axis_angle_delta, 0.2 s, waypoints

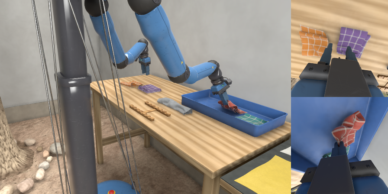R 683 -156 61, 33 -31 -89, 94 6 33, 4. L 555 493 122, 17 5 -98, 0 -100 -5, 44. Base. Camera -334 -860 478, 52 79 -32, 84 -55 1

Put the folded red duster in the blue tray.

right position: -0.5 0.0 -0.2; rotation: -0.49 -0.55 -0.68 0.6; gripper: 0.0
left position: 0.0 0.0 0.0
base: 0.0 0.0 0.0
